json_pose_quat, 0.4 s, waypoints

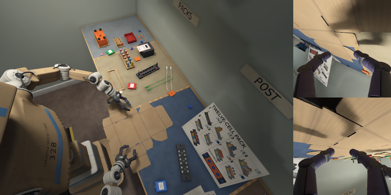R 395 -123 895, 57 50 -65, -58 80 11, 32, tips 0 -25 147, 0 24 147. L 495 157 905, 48 -61 -63, 37 79 -49, 50, tips 0 34 146, 0 -33 147. Base. Camera 382 -319 1869, 24 44 -86, 90 -43 3
{"right": {"position": [0.395, -0.123, 0.895], "rotation": [0.380, -0.259, 0.870, 0.174], "gripper": 0.032, "thumb": [0.000, -0.025, 0.147], "index": [0.000, 0.024, 0.147]}, "left": {"position": [0.495, 0.157, 0.905], "rotation": [0.303, 0.102, 0.897, -0.306], "gripper": 0.050, "thumb": [0.000, 0.034, 0.146], "index": [0.000, -0.033, 0.147]}, "base": [0.000, 0.000, 0.000]}

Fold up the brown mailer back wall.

{"right": {"position": [0.339, -0.089, 0.890], "rotation": [0.381, -0.374, 0.828, 0.168], "gripper": 0.033}, "left": {"position": [0.508, 0.173, 0.906], "rotation": [0.259, 0.234, 0.833, -0.428]}}
